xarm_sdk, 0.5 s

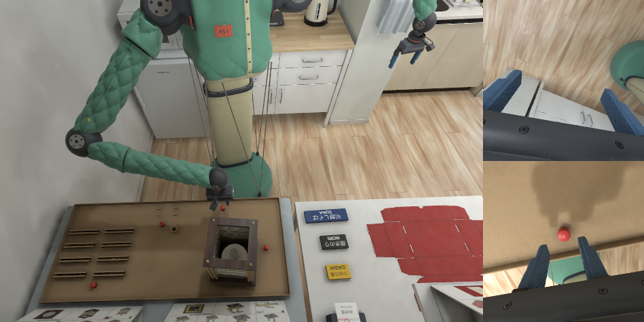R 548 -180 71, 0 0 -100, -23 -97 0, 40. L 149 848 316, 0 0 -100, 0 -100 0, 110. Base. Camera 1086 -187 1146, -56 11 -82, 24 97 -3
right.set_servo_cartesian([547.5, -180.5, 70.7, 179.8, 0.1, -13.1])
right.set_gripper_position(311)
left.set_servo_cartesian([149.5, 847.7, 316.3, 179.9, 0.2, 0.0])
left.set_gripper_position(850)
base.move(0.0, 0.0, 0.0)

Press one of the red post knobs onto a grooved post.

right.set_servo_cartesian([546.6, -181.0, 50.9, 179.9, 0.0, -13.1])
left.set_servo_cartesian([149.3, 847.6, 316.3, 179.9, 0.1, 0.0])
